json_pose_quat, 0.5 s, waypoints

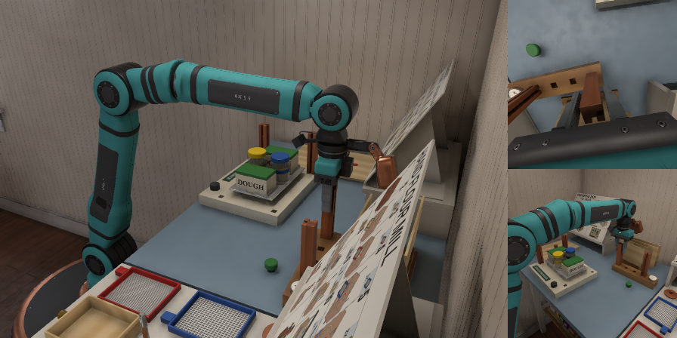R 749 -222 133, 0 0 -100, 30 95 0, 38. Base. Camera 674 -1053 616, -10 89 -44, 99 11 -2
{"arm": {"position": [0.749, -0.222, 0.133], "rotation": [0.000, 0.154, 0.988, 0.000], "gripper": 0.038}, "base": [0.000, 0.000, 0.000]}

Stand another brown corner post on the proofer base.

{"arm": {"position": [0.748, -0.222, 0.138], "rotation": [0.000, 0.158, 0.987, 0.001], "gripper": 0.000}}
